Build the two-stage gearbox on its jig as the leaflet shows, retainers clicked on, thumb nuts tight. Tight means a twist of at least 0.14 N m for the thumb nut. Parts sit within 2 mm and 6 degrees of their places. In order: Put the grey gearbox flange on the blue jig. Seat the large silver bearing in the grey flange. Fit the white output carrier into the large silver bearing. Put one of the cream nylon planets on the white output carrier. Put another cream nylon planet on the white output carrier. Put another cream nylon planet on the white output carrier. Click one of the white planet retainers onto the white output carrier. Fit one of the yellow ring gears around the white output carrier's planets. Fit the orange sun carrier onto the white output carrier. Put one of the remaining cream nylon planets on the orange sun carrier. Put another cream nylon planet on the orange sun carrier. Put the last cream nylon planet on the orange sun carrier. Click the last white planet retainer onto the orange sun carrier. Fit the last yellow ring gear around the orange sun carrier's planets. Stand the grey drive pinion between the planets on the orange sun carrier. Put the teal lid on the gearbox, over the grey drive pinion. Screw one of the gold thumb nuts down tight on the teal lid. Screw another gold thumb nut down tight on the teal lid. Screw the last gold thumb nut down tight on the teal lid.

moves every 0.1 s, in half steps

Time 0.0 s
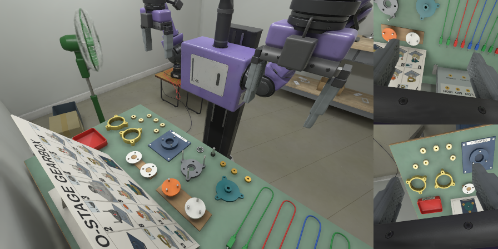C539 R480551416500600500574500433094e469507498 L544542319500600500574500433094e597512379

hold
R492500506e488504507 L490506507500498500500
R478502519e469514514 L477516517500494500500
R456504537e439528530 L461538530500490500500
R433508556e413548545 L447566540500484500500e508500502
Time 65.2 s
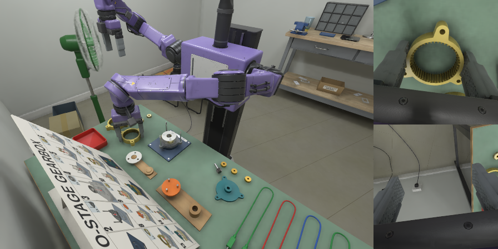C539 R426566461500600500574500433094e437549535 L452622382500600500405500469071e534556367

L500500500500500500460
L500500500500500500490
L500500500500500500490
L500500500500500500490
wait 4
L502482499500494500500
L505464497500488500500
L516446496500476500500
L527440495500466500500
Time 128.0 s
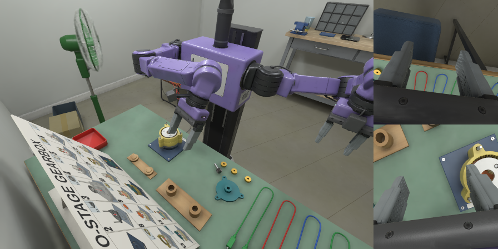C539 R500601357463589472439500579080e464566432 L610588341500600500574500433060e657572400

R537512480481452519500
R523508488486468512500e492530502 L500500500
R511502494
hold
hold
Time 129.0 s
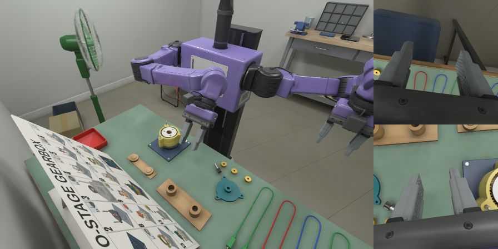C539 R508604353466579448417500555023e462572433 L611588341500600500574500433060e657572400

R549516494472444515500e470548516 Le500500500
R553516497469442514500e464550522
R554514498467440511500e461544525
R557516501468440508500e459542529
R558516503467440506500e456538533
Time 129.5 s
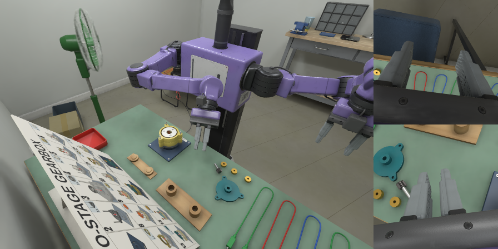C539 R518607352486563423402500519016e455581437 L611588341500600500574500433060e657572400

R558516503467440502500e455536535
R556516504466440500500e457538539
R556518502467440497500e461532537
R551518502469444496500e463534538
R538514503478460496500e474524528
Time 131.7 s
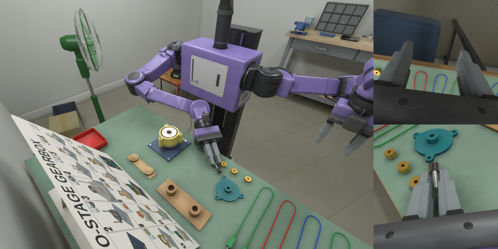C539 R532620348524541412404500473013e449595444 L611588341500600500574500433060e657572400

hold
hold
hold
R499500498500500500487
hold
hold
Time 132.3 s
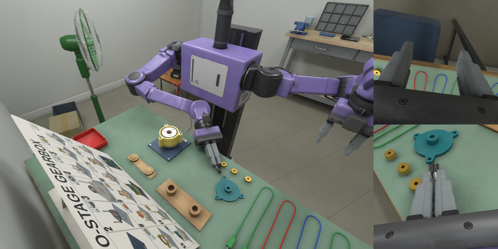C539 R532620348525541412404500473007e450594444 L611588341500600500574500433060e657572400

hold
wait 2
R500486500503502501500
R496470502507504501500
R490460503518512504500
R483460507528520505500e515450476
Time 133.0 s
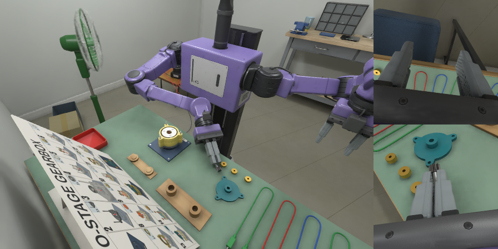C539 R532617348522544413403500475007e450591443 L611588341500600500574500433060e657572400

R476464511536528508500
R471468513540530508500
R468470517541530505500
R465470519543532504500
R461472521542532502500e522448481
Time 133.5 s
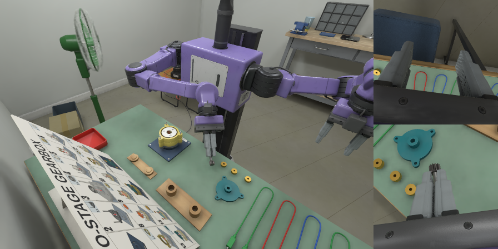C539 R526611350505566425400501494007e453580438 L611588341500600500574500433060e657572400

R461472521543532500500e524450485
R460474523542532498500e522456486
R460476523544532497500e523454488
R460476523543532495500e520452491
R460478523542530493500
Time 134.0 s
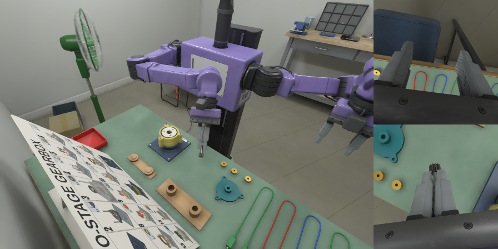C539 R518606355492584447401500516007e458571435 L611588341500600500574500433060e657572400

R461478525541530492500
R460478526542532489500
R460478526541532487500
R461478525540532485500
R463478524539530484500
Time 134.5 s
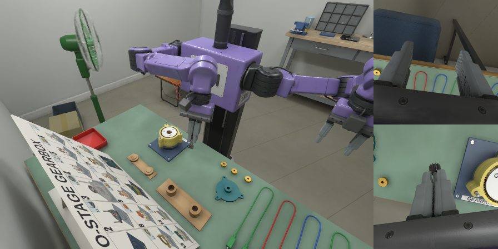C539 R510602359490596475407500537007e460562435 L611588341500600500574500433060e657572400

R463478524538530482500e508476502
R463478524537532480500e507484501
R461480525537532480500
R463482524536532478500
R463482524535530477500
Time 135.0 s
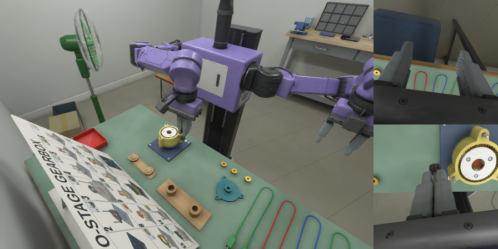C539 R504598364499600498416500554007e461558435 L611588341500600500574500433060e657572400

R463482524532530476500
R463482524531530474500
R465484523531530472500
R465486523530532471500
R464488522529532469500
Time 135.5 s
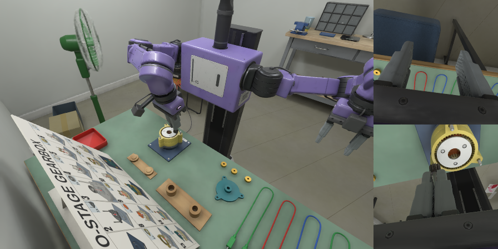C539 R496594369521596520431500572007e460556437 L611588341500600500574500433060e657572400

R463492520528532467500
R465498519526530468500
R468502517522528470500
R479504511515520478500
hold
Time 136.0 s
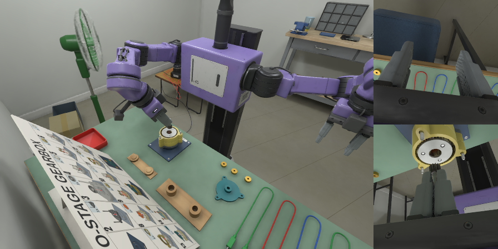C539 R490594373545585528447500585007e454559440 L610588341500600500574500433060e657572400

hold
hold
hold
hold
R498510501
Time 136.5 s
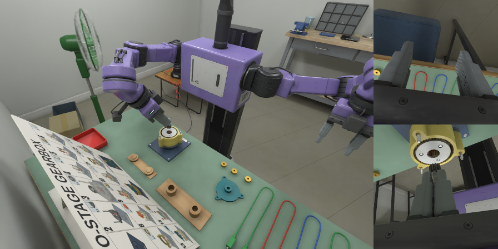C539 R489594373547583529448500586007e454559440 L611588341500600500574500433060e657572400

R499520503e491520500
R499526503e489524501
R500528500e493522499
R500524500
R500524500
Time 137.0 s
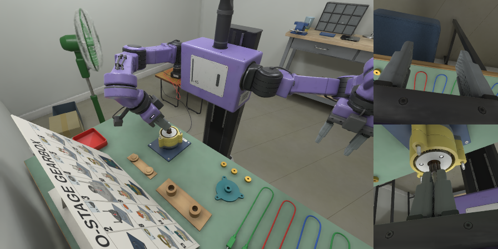C539 R489599373547583529448500586007e452563440 L610588341500600500574500433060e657572400

R500522500
R500524500
R500518500
hold
hold
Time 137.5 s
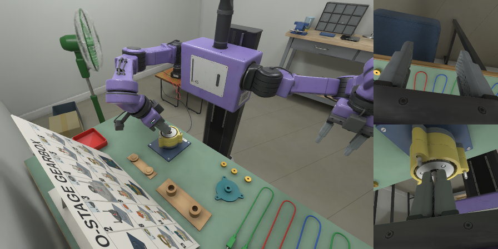C539 R489603373547583529448500585007e452565440 L610588341500600500574500433060e657572400

hold
hold
hold
R498500501500500500515
hold
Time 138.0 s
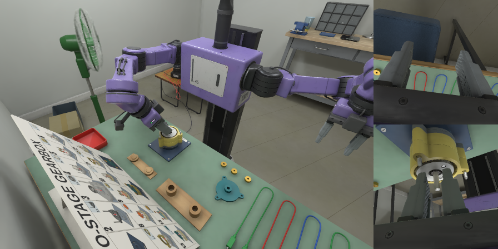C539 R489603373547583529448500586022e452565440 L611588341500600500574500433060e657572400

hold
hold
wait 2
R500482500 L482500496500506500480
R499464503 L462502493500514500500
R494448510497500504500 L432506487500526500500
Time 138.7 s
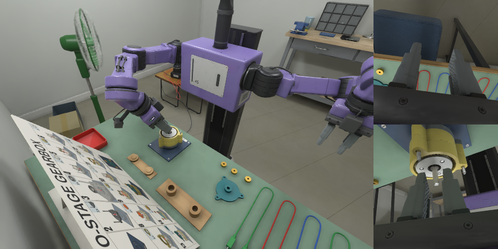C539 R489599373547583528448500586022e452564440 L607589341500600500571500430040e656572398

R487442523496500509500 L408510481500536500500
R471444547491500514500 L393514478500542500500
R455448572488500520500e433460574 L386518477500546500500
R442456595485500524500e419464595 L383522476500546500500
R435464607485500526500e418470610 L381524477500548500500
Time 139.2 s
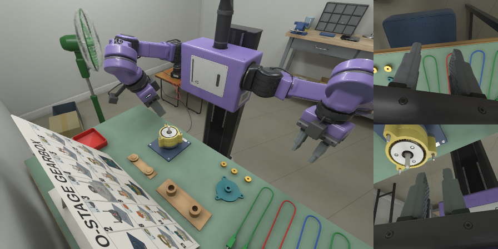C539 R482589384537590522448500586022e443556450 L586592336501600500548500412040e650573381

R433472613485498526500e425476618 L381526477498548501500
R433480616485498526500e433484620 L381528477499548503500
R431486616485498526500 L383530476499548503500
R429490617485500526500 L383530476498548501500
R429494617486500528500 L383532476498548501500
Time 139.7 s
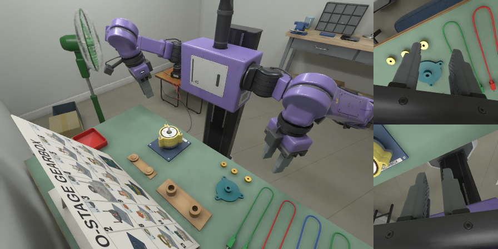C539 R469586407520597511448501586022e430553474 L563598332500600500517500402040e637573364

R431500616486500528500 L385534475498548501500
R432506614486500525500e476516629 L387536476499546503500
R435510607488500524500 L392538476499544503500
R445514588491500521500 L405534480499538503500
R459516567493500517500 L425528483498532501500
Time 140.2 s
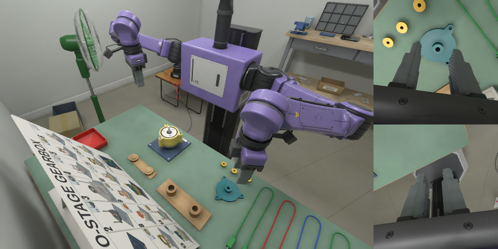C539 R456587427504600501449501586022e425555500 L542605327500600500488501401040e621573352

R475512543 L453518489
R487506523498498505500
R496502509 L492504498500504500500
hold
L500500500
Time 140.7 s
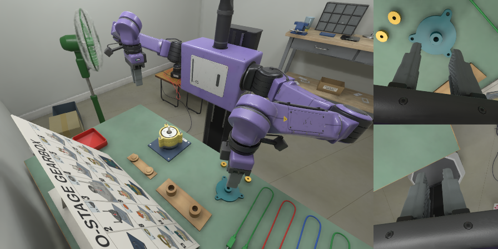C539 R454588431500600500448500585022e425557506 L538606326500600500481500402040e615573349

hold
L502504499
L502522499e504514500
L502544499
L500556500
L500558500
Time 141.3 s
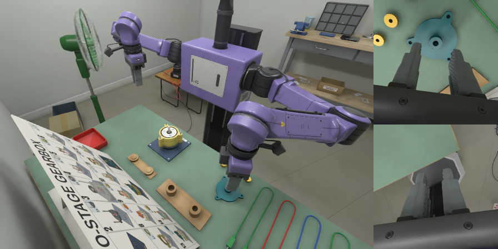C539 R454588431500600500448500585022e425557506 L538612326501600500481500402040e616575349

L500552500
L500546500
L500538500
L500528500
hold
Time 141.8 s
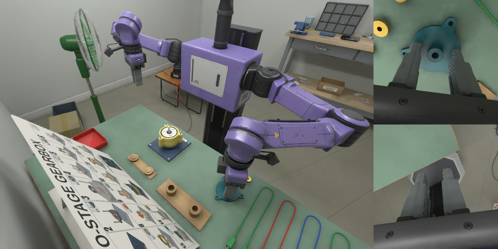C539 R454588431500600500448500585022e425557506 L538621326501600500481500402040e617577350

L500508500
hold
hold
hold
L501500502500500500460
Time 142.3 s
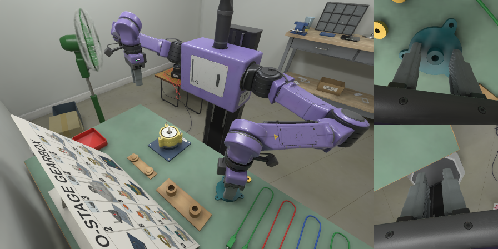C539 R454588431500600500448500585022e425557506 L538622326500600500481500402040e617578350

hold
hold
hold
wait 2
L498480501
L496460505
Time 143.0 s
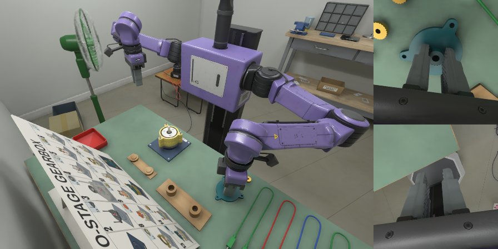C539 R454588431500600500448500585022e425557506 L538621326500600500481500402020e618578350

L479436520500496500500
L460424540500492500500e466484484
L438422563500488500500
L422424578500486500500
L411430588500486500500
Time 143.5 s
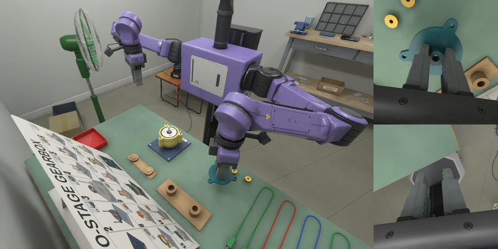C539 R454588431500600500448500585022e425557506 L530608334500600500486500401020e610574347

L405436594500486500500e409458478
L403444598500486500500e405456483
L402452600501486502500e397456489
L401458603501486502500e392454497
L401464603501486502500e391456504
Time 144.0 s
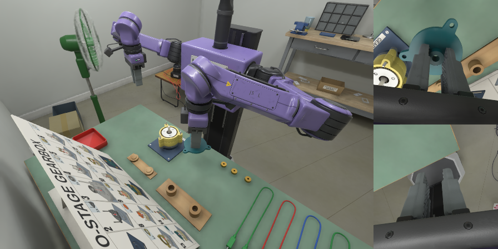C539 R454588431500600500448500585022e425557506 L511597353500600500496500400020e591565344

L400472601501486502500e390456511
L404482597500486500500e391464517
L418494585501488502500e407476518
L436504566501490502500e427488516
L461506541e456498510
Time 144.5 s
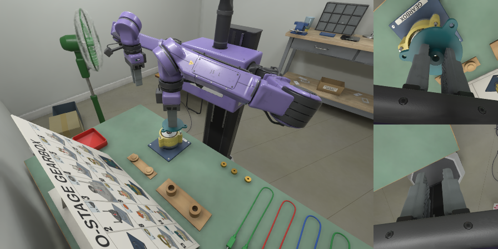C539 R454588431500600500448500585022e425557506 L493593371501600500505500400020e571558347

L481506519
hold
hold
hold
hold
L498510501
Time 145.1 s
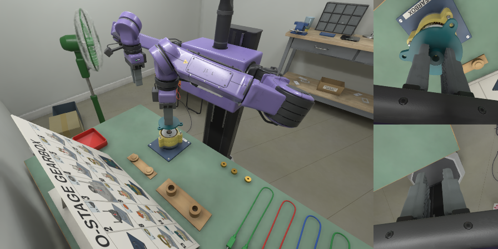C539 R454588431500600500448500585022e425557506 L491594374500600500506500400020e568558347

L498522501
L498528501
L500526500
L500524500
L500524500
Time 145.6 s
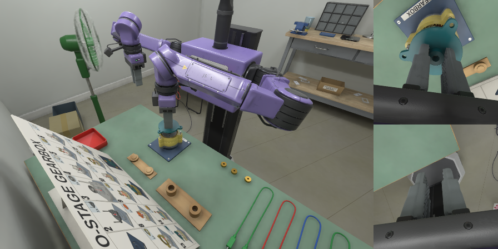C539 R454588431500600500448500585022e425557506 L491598374500600500506500400020e568560347

L500518500
L500510500
hold
hold
hold
L500506500
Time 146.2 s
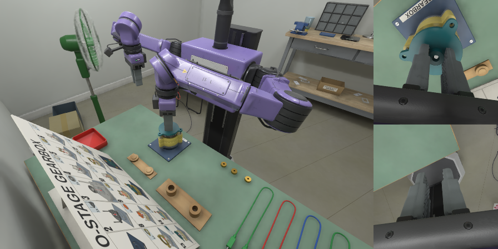C539 R454588431500600500448500585022e425557506 L491601374500600500506500400020e568562346

L500512500
L500516500
L500516500
L500516500
L500516500e501514497
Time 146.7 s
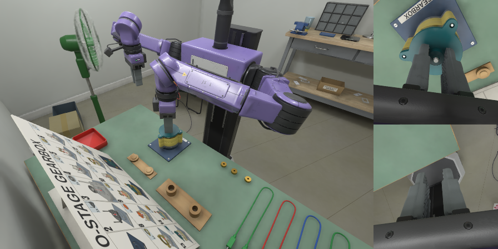C539 R454588431500600500448500585022e425557506 L490603374500600500506500400020e568563346

Le499512498
hold
hold
hold
L500502500500500500514
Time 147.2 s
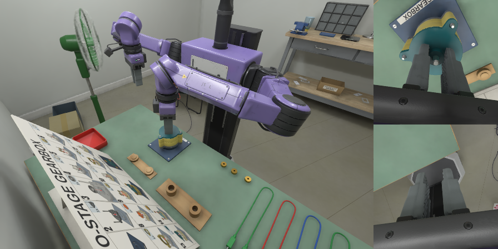C539 R454588431500600500448500585022e425557506 L490605374500600500506500400026e568564346

L500502500500500500512
hold
hold
hold
hold
L500482500
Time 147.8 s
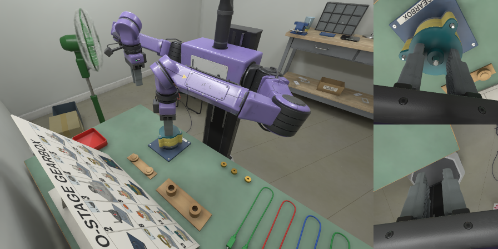C539 R454588431500600500448500585022e425557506 L490605374500600500506500400032e568564346

L502464499500498500500
L512452493500486500500
L527454488500468500500e530466500
L554468473500440500500e559468496
L577486461500416500500e589474493
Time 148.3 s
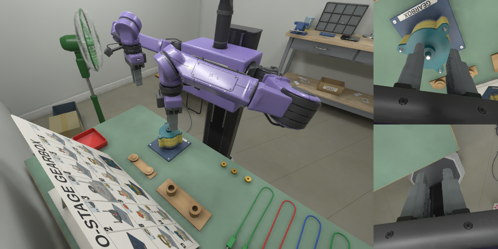C539 R454588431500600500448500585022e425557506 L494598372500600500520500402032e572559346

L595500453500400500500e606480495
L602510450500392500500e617490499
L605516451502390499500e621494506
L606520448502388499500e618502512
L606524448502388499500e619508518
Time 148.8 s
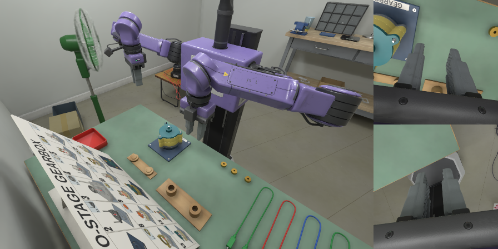C539 R454588431500600500448500585022e425557506 L515600361499600500584500446032e595557346

L604528449502388499500e614518523
L605532451501388497500e609530526
L601534451501390497500
L588534457499404498500
L571530467499422498500
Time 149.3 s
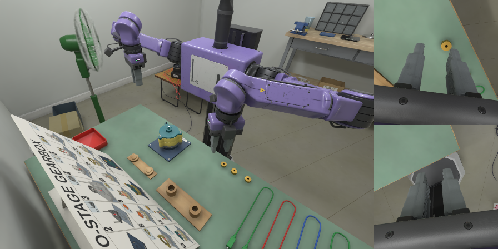C539 R454588431500600500448500585022e425557506 L535606352500600500599500515032e616562351

L545522478499448498500
hold
hold
hold
hold
hold
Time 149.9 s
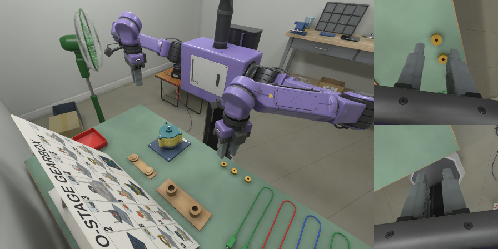C539 R454588431500600500448500585022e425557506 L539608350500600500595500532032e622564353

L501522502500500500504
L503542501
L503556501
L502556499
L502552499
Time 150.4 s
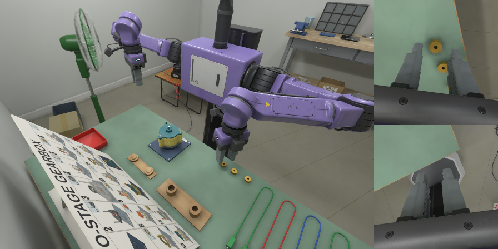C539 R454588431500600500448500585022e425557506 L539616350500600500595500532036e622566353

L500548500
L500538500
L500528500
L500516500
hold
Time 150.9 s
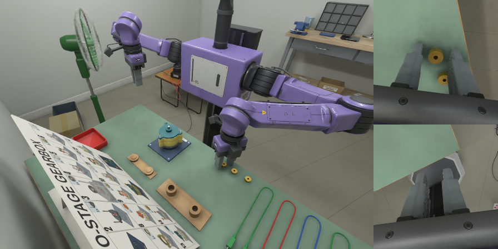C539 R454588431500600500448500585022e425557506 L539622350500600500595500532036e623568353

hold
hold
L500500500500500500464
hold
hold
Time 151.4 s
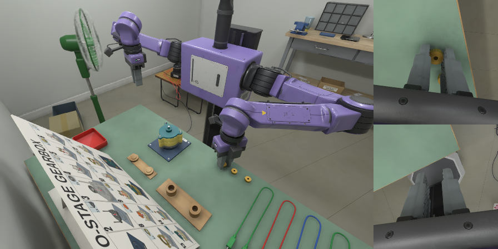C539 R454588431500600500448500585022e425557506 L539623350500600500595500532019e623568353

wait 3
L498480501500502500500
L495458503500506500500
L476430515500516500500
L453414527500526500500e451460481
L426412544500534500500e424448473
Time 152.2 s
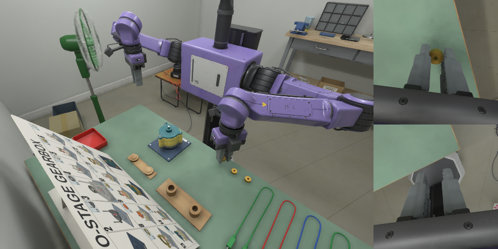C539 R454588431500600500448500585022e425557506 L536614351500600500597500526019e620565352

L407416555500538500500e401440471
L393428562500542500500e387438475
L386438568501542502500e377442482
L383452569501542502500e372450489
L383466569501540502500e373460496
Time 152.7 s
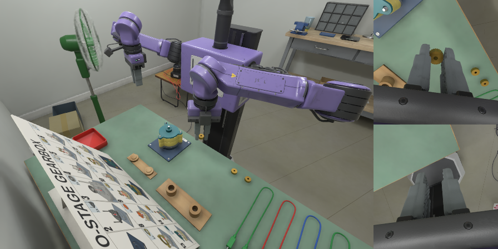C539 R454588431500600500448500585022e425557506 L516600363501600500600499499019e598553347

L399486561501534502500e389474500
L421502547501526502500e415488502
L452508528501516502500e451498501
L475506513e475502500
hold
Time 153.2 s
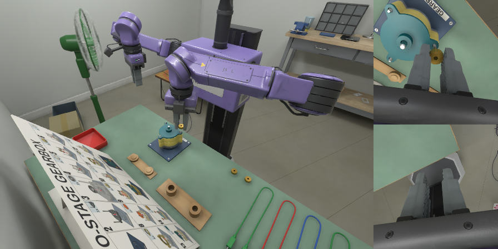C539 R454588431500600500448500585022e425557506 L501599372500600500598500482019e582550348

hold
hold
L500512500
L500522500
L500528500
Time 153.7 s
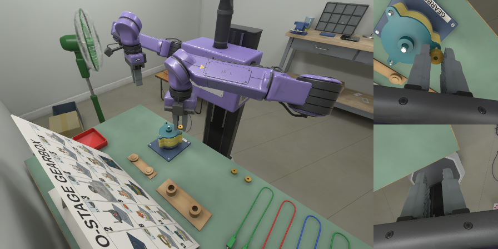C539 R454588431500600500448500585022e425557506 L501600372500600500598500481019e581550347

L500524500
L500518500
L500512500
hold
hold
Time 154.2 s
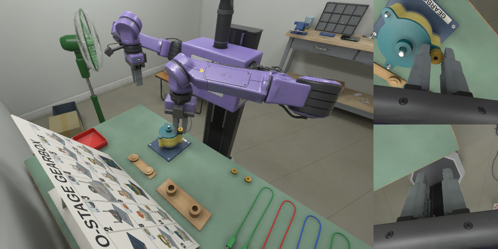C539 R454588432500600500448500585022e425557506 L501603372500600500598500481019e581551347

hold
L498500501
L498488501
hold
hold
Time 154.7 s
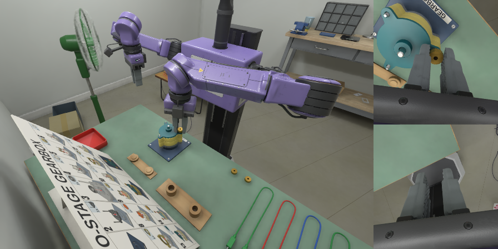C539 R454588431500600500448500585022e425557506 L501603372501600500598499481019e581551347

L500498500
L500506500e500514496
L500512500e500514496
hold
L500508500
hold
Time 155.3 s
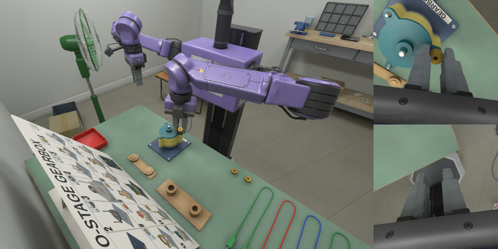C539 R454588431500600500448500585022e425557506 L501603372500600500598500481019e581552347

hold
L500494500
L498478501
L498470501
L498470501
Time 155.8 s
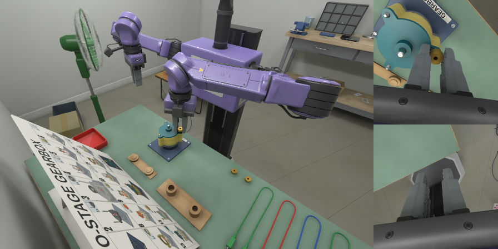C539 R454588431500600500448500585022e425557506 L501601372501600500598499481019e581551347

L501478502
hold
hold
hold
L500500500
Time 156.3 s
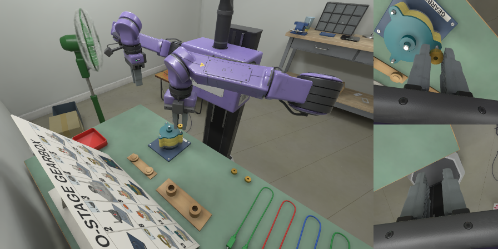C539 R454588431500600500448500585022e425557506 L501599372500600500598500481019e581549348

hold
L500502500
L502512499
L504524498
L504528498
L502526499e501518493
